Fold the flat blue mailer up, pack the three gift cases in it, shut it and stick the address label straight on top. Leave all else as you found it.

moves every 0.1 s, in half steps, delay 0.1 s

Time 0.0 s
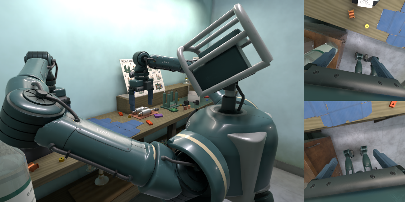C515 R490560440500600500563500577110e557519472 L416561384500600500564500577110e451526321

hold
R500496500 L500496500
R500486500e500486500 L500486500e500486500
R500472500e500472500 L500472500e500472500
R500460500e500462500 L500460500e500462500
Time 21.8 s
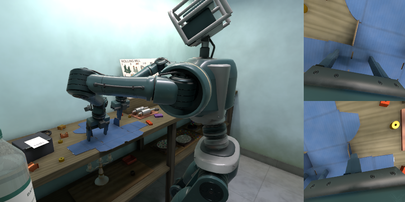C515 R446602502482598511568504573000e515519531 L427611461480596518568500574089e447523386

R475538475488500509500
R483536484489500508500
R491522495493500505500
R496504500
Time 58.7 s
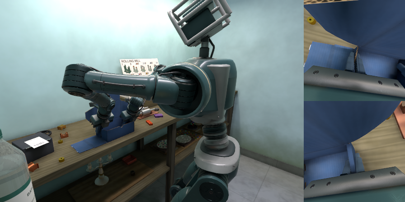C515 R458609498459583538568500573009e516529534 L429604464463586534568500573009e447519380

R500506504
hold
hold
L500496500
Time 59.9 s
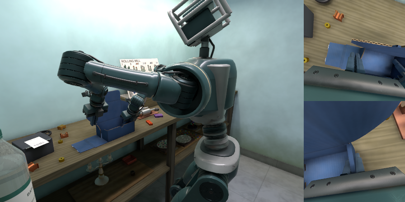C515 R459609498459583538568500573009e516529534 L424590454470592527568500574000e449510373

L432532436488500498500e501516478
L431542442488500501500e498530483
L432544445490500501500e496540486
L437546448490500501500
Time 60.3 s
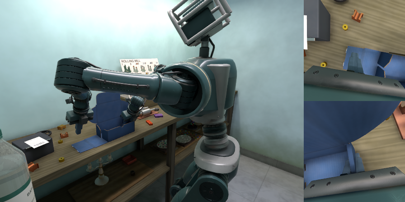C515 R459609498459583538568500573009e516529534 L407598439472594519568506573000e449517365

L454548464
L473550479495500502500
L487550491497498501500
L497544501
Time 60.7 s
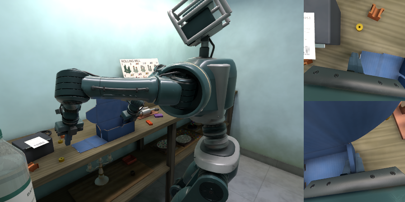C515 R459609498459583538568500573009e516529534 L400607433471595515568509573000e449522366

L501526503
L500508500
L500506500
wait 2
L503506506
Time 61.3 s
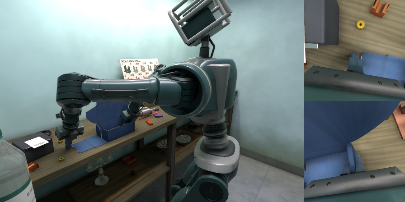C515 R459609498459583538568500573009e516529534 L400611433471595515567509573000e448525367

L509506514
L511504517
L513504518
L512502516501502498500
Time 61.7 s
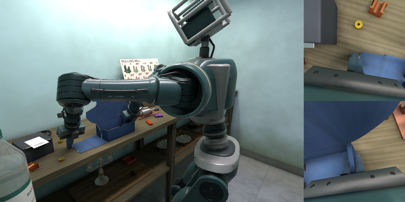C515 R459609498459583538568500573009e516529534 L401611435471595514567510573000e448525368

L511500513505502496500
L509496509509500491500
L509488509514500487500
L509482509517500484500e505502478
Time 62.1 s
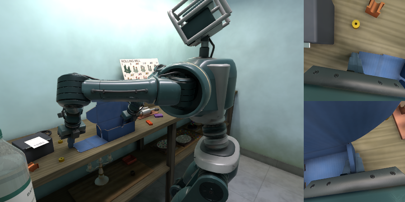C515 R459609499459583538568500573009e517529534 L403610436475595519568503574000e448525367

L510480510521502482500e505504478
L512476516523502478500e506508476
Re496502498 L515472519526500478500e505512478
L521472525526500478500e505512482
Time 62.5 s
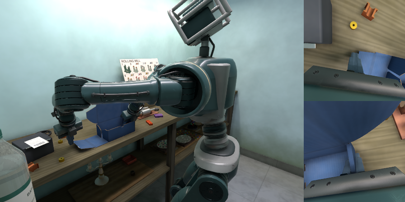C515 R459609499460583538568499573009e516528534 L404605438489593534566481573000e449526362

L527476530523502478510e505514487
L533480536520502479509e501510494
L536486538518502483522
L530484532516500491500
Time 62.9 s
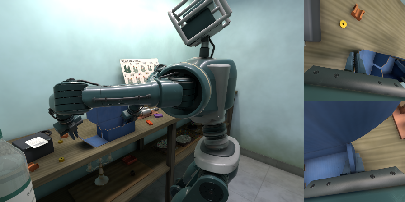C515 R459609499460584538568499573009e517528535 L408600442500589546563464569007e450528360

L528488529513496498528
L532482533514494503500
L532472538514492508525
L531468539514492508500
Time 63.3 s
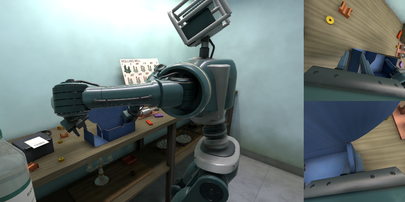C515 R459608499459583538568500574009e517528534 L416595450498583556562457566044e451527357

L534476543514492508516
L540490544515492506500e500490500
L540502544516492504500e497488510
L538510543514494503500
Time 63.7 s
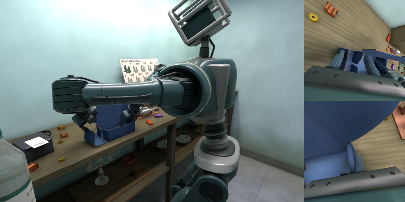C515 R459609499459583538568500574009e517528534 L423592458491577563560454565060e451526356

L536514542512496504500
L536512538506496506500
L532514533499496511494
L520522522482498520500
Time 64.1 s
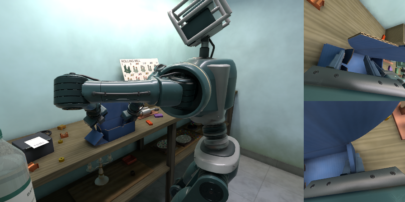C515 R459609499459583538568500574009e517528534 L431594466486573567560453564060e450524361

L508526511472500526500
L501518503481500519500
L498506499
hold
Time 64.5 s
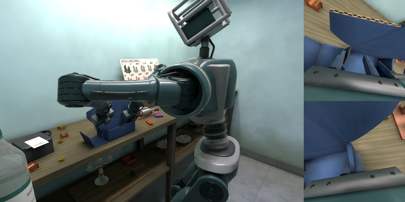C515 R459609499459583538568500574009e517528534 L433598468474578557565471570054e448525369

hold
hold
hold
hold
L492474493506500494496
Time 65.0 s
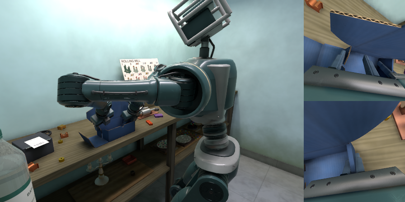C515 R459609499459583538567500574009e517528534 L432598468474578557565471570054e448525368

L483450484511500488460
L467446464508502486460
L454454446500504484460
L445468434495506484500
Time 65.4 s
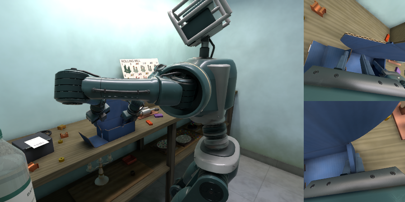C515 R459609499459583538567500574009e517528534 L427589462481577560563462568028e451519359

L443484428492508482500
R497506501499502506500 L444502427489510478500
R497506501498502508500 L448516429487512477500e500518496
R497504501498502508500 L456538438488514475500e493524512
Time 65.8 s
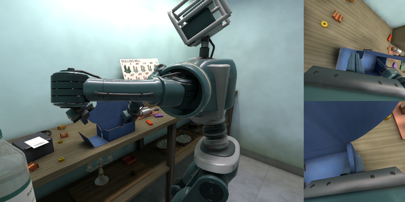C515 R459609499458583537567501574009e517528535 L417586449494582557561458567000e453522353

R497504501498502508500 L468558451491514475500e488532527
R497506501496502507500 L483568473495510479500
R497506501495500509500 L498564492499506486500
R497504501497500510500 L511558508500504491500
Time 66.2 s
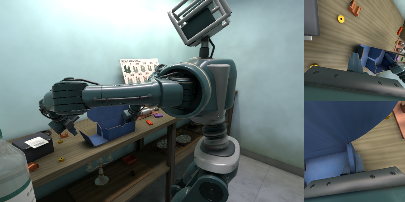C515 R459609499456583534568505573009e519529537 L410598438516585551559451564000e450530359

R497504501498502508500 L516552517500502496500
L516546520501500498500
L516538517503500499500
L509522512
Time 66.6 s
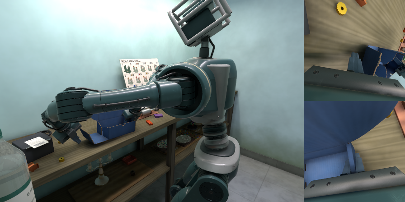C515 R459609499454583533567508573009e520529538 L413608441520584551558448563000e450535362

hold
hold
hold
R496504500499502506500 L510504510
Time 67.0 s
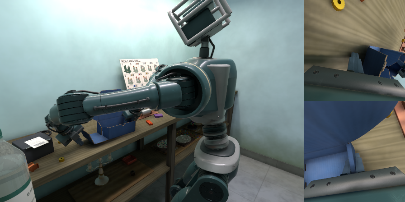C515 R459609499454583533568508573009e520529538 L414610442520583552558448562000e450536363

L523504521
R497504501498502508500 L524504527e499490506
L522504526
L520502522
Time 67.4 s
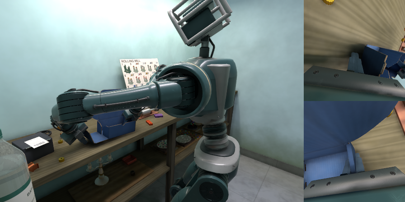C515 R459608499453582531568511573009e520529539 L418610446519583552558448562000e449535363

L516498517
R496504500503500504500 L511490517504498500500
R496504500506500501500 L515484519505496503500
R493504496506500501500 L515478522506494506500
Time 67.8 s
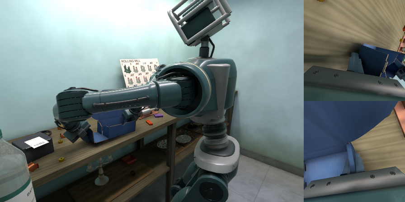C515 R460609500455583533568508573009e520529538 L420608449517583553558448563000e449534363

R491504495506498501500 L514476524510494507500
R492504493505498503500 L517476527511494508500
R493504496505498503500 L515478526510492510500
R493504496506498501500 L514480525510490510500
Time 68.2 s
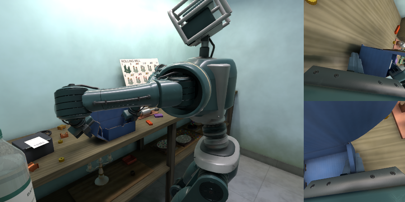C515 R459609499458583536568503573009e518528536 L422604453510580559558448562000e450532360

R493504496506498501500 L514482525510492510500
R495504497505500503500 L507490517508496507500
L501496507504498502500
hold
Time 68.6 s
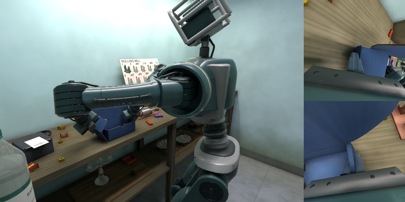C515 R459609499460583538568500573009e517528535 L425601457502577564558447562000e450529359

hold
L499502502502498501513
L498502504503496504519
L501502507507496504500e499492497
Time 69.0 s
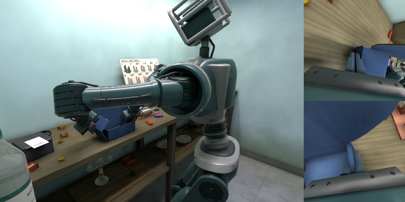C515 R459609499460583538568499573009e517528535 L425601457500577564558447562012e451529358

L505500512510494503512
L508498515510494503500
L508496515508496502507
L505490512509496500500
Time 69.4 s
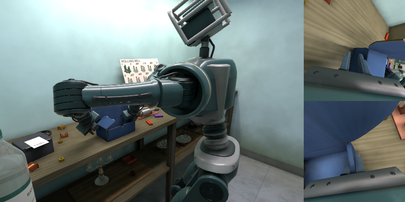C515 R459609499459583538568500573009e517528535 L426600459496573569557445561027e451528358

L508480511510496499512
L511476517506498501500
L520474527503500504519
L527478535501498507500e493464526
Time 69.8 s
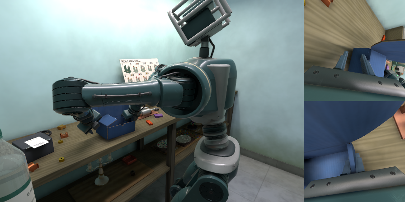C515 R459608499456582536568505573010e518528536 L426598460493570571555444562043e451526357

L536482542501500510500e492462536
L551490548497504510500e490478544
L564498555491508509503
L566512554483512516500
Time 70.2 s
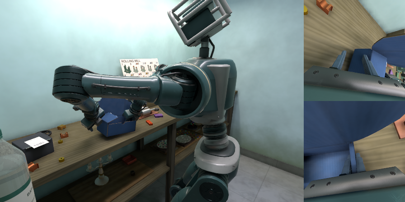C515 R461609501457583535569504572013e520528538 L426594464479573565557455569049e450519363

L565528549475514521500
R499502502500500500500 L499502502500500500500
L499494502510502490500
L499494506505502496494
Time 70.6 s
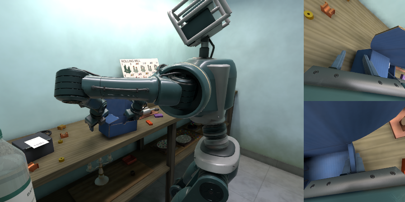C515 R463609503458584534570506571010e521528540 L425595463472576559557464574054e449521365

hold
hold
L503498506503504499500
hold
